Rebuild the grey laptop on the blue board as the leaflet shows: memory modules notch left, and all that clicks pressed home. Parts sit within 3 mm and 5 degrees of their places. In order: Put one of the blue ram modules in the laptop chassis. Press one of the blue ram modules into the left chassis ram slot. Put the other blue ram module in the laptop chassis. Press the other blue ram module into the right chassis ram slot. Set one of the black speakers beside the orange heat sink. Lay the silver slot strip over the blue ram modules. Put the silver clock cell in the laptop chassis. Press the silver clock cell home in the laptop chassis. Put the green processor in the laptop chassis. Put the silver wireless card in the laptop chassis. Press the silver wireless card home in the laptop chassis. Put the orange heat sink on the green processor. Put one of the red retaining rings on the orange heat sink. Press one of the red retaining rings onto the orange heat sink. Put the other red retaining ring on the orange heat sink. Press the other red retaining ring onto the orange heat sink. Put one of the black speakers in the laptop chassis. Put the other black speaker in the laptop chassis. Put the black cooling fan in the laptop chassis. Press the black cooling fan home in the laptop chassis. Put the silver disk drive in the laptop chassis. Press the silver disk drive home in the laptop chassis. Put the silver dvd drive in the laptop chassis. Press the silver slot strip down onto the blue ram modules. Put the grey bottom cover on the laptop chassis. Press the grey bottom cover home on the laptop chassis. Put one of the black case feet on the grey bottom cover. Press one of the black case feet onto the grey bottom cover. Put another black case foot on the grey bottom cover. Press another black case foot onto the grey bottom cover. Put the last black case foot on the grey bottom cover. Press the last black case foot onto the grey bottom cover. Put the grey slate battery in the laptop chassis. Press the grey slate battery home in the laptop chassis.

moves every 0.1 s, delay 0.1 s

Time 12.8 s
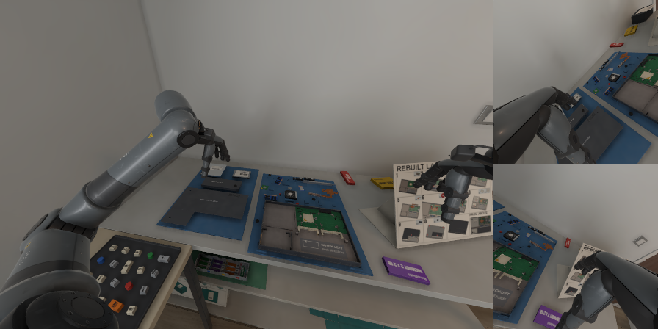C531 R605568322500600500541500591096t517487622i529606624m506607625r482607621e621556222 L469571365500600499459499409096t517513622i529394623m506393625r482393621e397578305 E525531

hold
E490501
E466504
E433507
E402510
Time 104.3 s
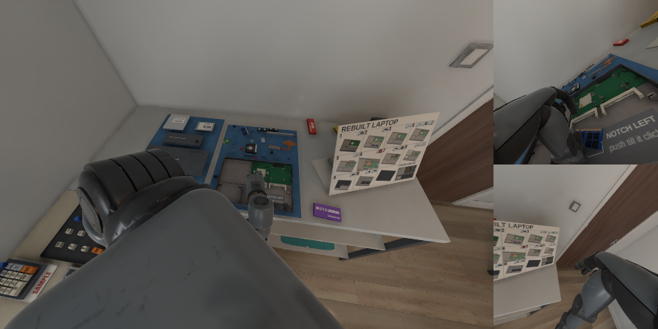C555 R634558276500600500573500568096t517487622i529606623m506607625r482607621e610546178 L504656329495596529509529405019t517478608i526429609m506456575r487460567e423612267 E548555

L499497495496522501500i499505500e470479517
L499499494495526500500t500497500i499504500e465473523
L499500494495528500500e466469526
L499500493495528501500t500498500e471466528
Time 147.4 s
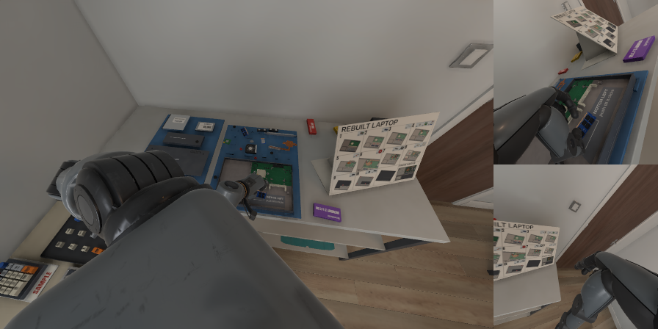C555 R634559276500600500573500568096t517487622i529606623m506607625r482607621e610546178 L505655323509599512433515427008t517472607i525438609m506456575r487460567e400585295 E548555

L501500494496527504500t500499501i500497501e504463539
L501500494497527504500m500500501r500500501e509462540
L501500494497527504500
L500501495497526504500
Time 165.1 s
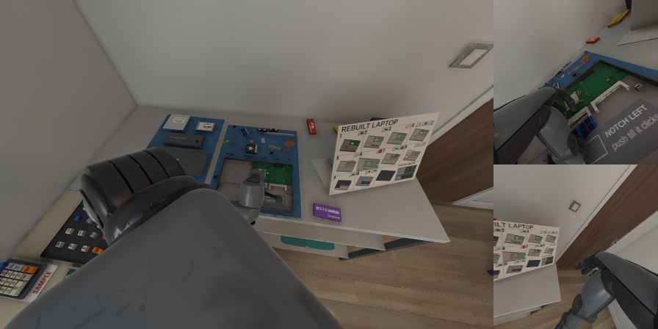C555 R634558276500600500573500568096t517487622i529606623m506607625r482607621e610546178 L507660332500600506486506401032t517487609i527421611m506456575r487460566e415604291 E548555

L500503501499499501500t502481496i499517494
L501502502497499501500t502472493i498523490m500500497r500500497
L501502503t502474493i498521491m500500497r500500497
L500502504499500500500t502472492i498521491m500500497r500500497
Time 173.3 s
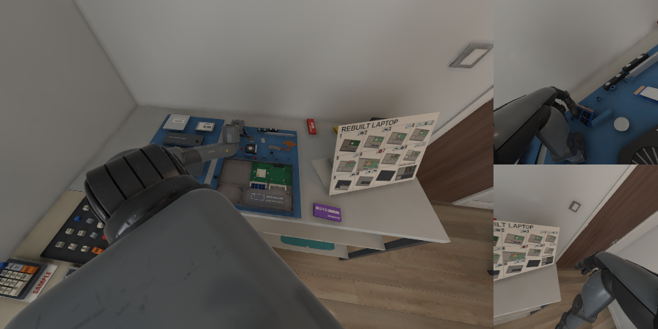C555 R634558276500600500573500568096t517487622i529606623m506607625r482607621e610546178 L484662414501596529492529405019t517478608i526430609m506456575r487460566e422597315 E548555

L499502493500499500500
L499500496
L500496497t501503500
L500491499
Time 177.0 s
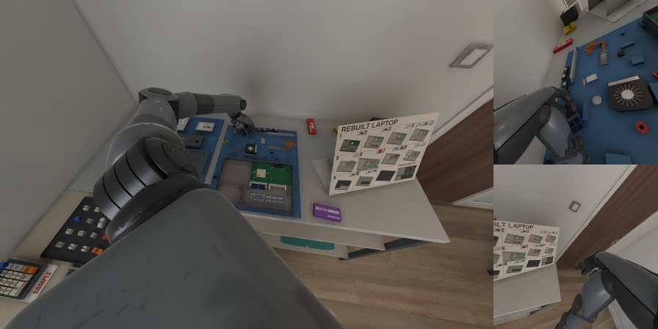C555 R634559276500600500573500568096t517487622i529606623m506607625r482607621e610546178 L490662414486599493409484460029t517485608i527423609m506456575r487460566e438568342 E548555

L492500501500503500500
L491500500500503500500
L491500500500503500500
L492499499500503500500
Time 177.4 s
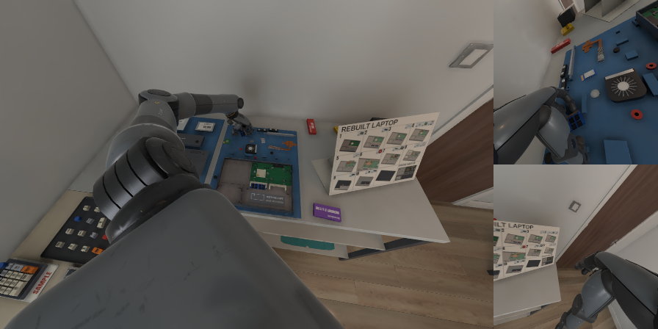C555 R634559276500600500573500568096t517487622i529606623m506607625r482607621e610546178 L487663414486599494408485464029t517485608i527423609m506456575r487460566e437569341 E548555

L496497498500503500500
L499493499
L501489499500501500500
L501487500
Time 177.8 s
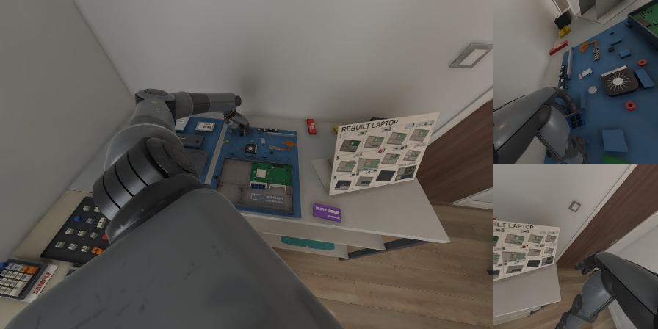C555 R634559276500600500573500568096t517487622i529606623m506607625r482607621e610546178 L484661414486599494407485467029t517485608i527423609m506456575r487460566e436568341 E548555

L500492500
hold
L500500500
hold
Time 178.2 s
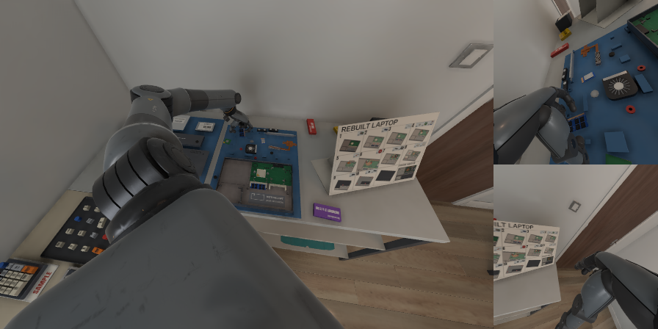C555 R634559276500600500573500568096t517487622i529606623m506607625r482607621e610546178 L485658414486599494407485468029t517485608i527423609m506456575r487460566e434566341 E548555

hold
hold
L500492500
L501485501501500499500t500497500i500503500
L504486506503502492500
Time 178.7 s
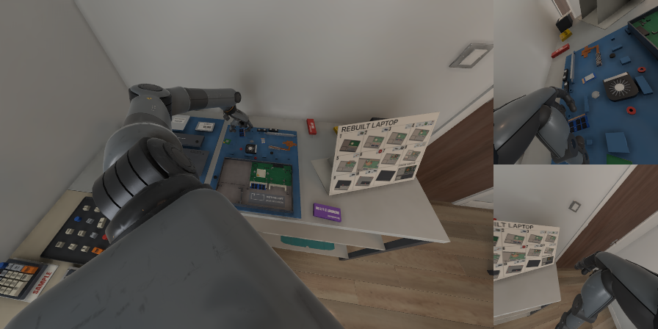C555 R634559276500600500573500568096t517487622i529606623m506607625r482607621e610546178 L485656414486599495407485468029t517485608i527423609m506456575r487460566e434565341 E548555

L507492511504504486500t500488498i499511497m500500498r500500498
L505504510503503489500t500497500i500503500m500499500r500500501
L503514505501502494500t500491498i499509497m500500499r500500499
L501516501t500503501i500497502m500500501r500500501
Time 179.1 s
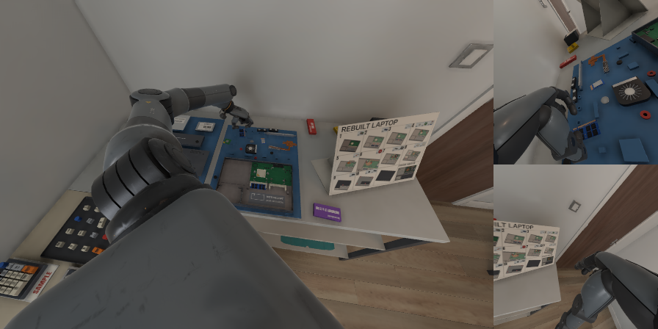C555 R634558276500600500573500568096t517487622i529606623m506607625r482607621e610546178 L488655418501600499404500471018t517477607i526430608m506456574r487460566e434568340 E548555

L501513500
L500508499t500505501
hold
Li500499500
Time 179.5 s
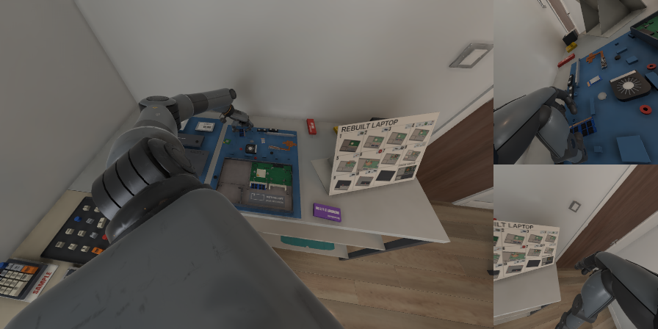C555 R634559276500600500573500568096t517487622i529606623m506607625r482607621e610546178 L488659418502600499404502472021t517479608i526428609m506456575r487460566e437572340 E548555

hold
hold
L500504500e502499500
L500508499501500500500e503501501
L500509500
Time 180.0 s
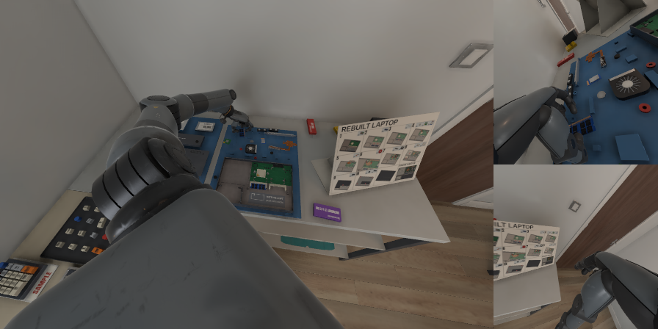C555 R634558276500600500573500568096t517487622i529606623m506607625r482607621e610546178 L488661418502600500404502472022t517480608i526427609m506456575r487460566e437572340 E548555

L500509500
L501508500
L500507500
hold
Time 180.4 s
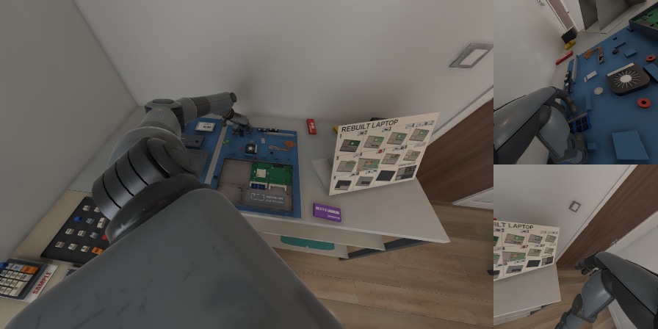C555 R634558276500600500573500568096t517487622i529606623m506607625r482607621e610546178 L488665418502600500404502472022t517480607i526427609m506456575r487460566e440575340 E548555

L500503499
hold
hold
hold
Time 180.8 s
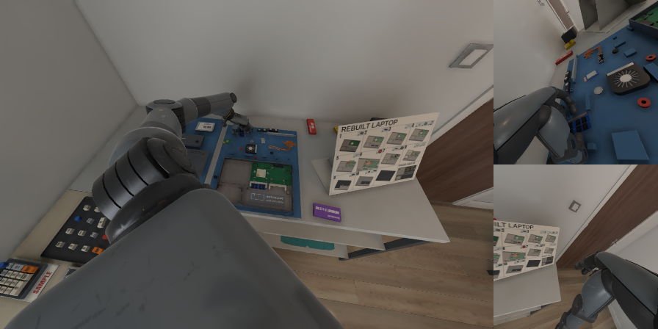C555 R634559276500600500573500568096t517487622i529606623m506607625r482607621e610546178 L488665418502600500404502472022t517480607i526427609m506456575r487460566e440575340 E548555

Lt500496501i500505500
hold
hold
L500503500t500496500i500505500
Li500505500
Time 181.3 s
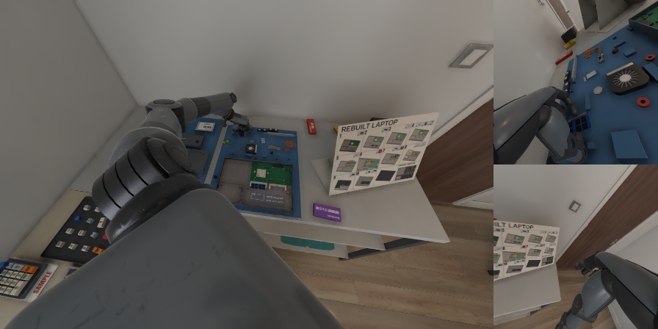C555 R634558276500600500573500568096t517487622i529606623m506607625r482607621e610546178 L488665418502600500404502472018t517478607i526432609m506456575r487460566e440575341 E548555

Lt500497500i500505500
Lt500496500i500505500
Lt500496500i500499500
Lt500499500i500501499
